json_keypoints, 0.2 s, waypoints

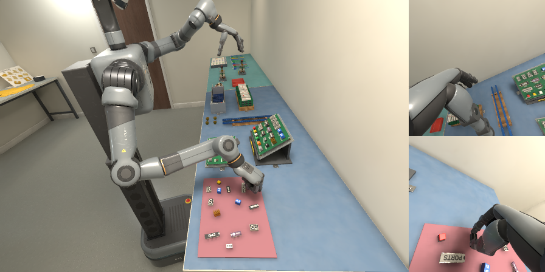R 446 -418 902, 0 0 -100, 69 -72 0, 2, tips 15 32 124, 24 57 125, 6 44 71, -13 40 63. L 552 95 1322, 0 0 -100, -100 0 0, 96, tips 17 13 122, 29 -106 123, 6 -107 125, -18 -107 121. Base. Camera 221 -877 1509, 11 82 -56, 97 -22 -12
{"right": {"points": [445.8, -417.9, 1021.9, 438.5, -409.7, 901.9, 453.6, -425.4, 901.8], "thumb": [15.1, 32.3, 123.6], "index": [24.4, 57.2, 125.2], "middle": [5.6, 43.9, 71.4], "ring": [-13.2, 40.0, 63.2]}, "left": {"points": [552.1, 94.8, 1442.1, 493.9, 94.7, 1322.2, 609.9, 94.8, 1322.0], "thumb": [16.9, 12.7, 122.0], "index": [29.1, -106.0, 123.5], "middle": [5.6, -106.9, 124.6], "ring": [-18.0, -107.0, 121.0]}, "base": [0.0, 0.0, 0.000]}

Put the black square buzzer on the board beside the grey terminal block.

{"right": {"points": [433.7, -383.1, 1037.3, 425.5, -377.4, 917.3, 442.4, -388.0, 917.3], "thumb": [17.6, 43.2, 120.9], "index": [23.5, 46.1, 121.2], "middle": [5.6, 43.9, 69.2], "ring": [-13.2, 40.0, 60.9]}, "left": {"points": [551.3, 94.8, 1442.4, 493.3, 94.7, 1322.4, 609.3, 94.8, 1322.3]}, "base": [-0.1, 0.0, 0.000]}
